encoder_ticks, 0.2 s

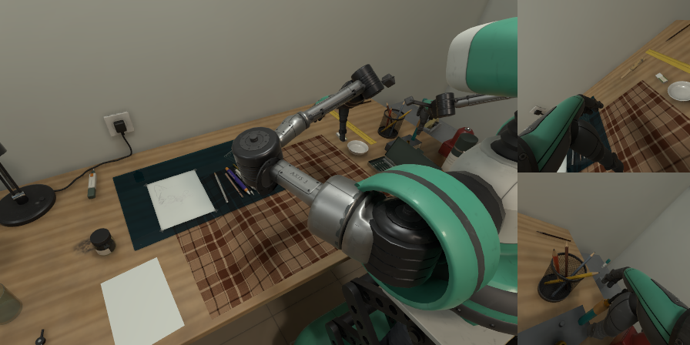R joints -25 105 5 112 30 -61 110, 491 -508 104, 17 -20 -97, 62 -74 26, 81, tips 15 0 125, 24 96 125, 6 95 125, -10 40 66, -22 39 59. L joints 90 19 -77 106 48 -97 79, 495 -43 227, 0 0 -100, -100 0 0, 96, tips 15 12 123, 21 -106 124, 4 -106 125, -13 -107 122, -28 -104 102. Torso joints 224. Base. Camera -58 508 738, 64 -35 -68, -47 -88 1
1762,3244,2102,3324,2393,1351,3299,81,15,0,125,24,96,125,6,95,125,-10,40,66,-22,39,59,3074,2266,1173,3254,2594,945,2948,96,15,12,123,21,-106,124,4,-106,125,-13,-107,122,-28,-104,102,224,0,0,2048

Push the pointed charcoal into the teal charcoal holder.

1679,3256,2141,3310,2358,1364,3351,80,15,-1,124,24,95,125,6,95,125,-10,40,66,-22,39,60,3074,2266,1173,3255,2594,944,2948,96,15,12,123,21,-106,124,4,-106,125,-13,-107,122,-28,-104,102,224,0,0,2048
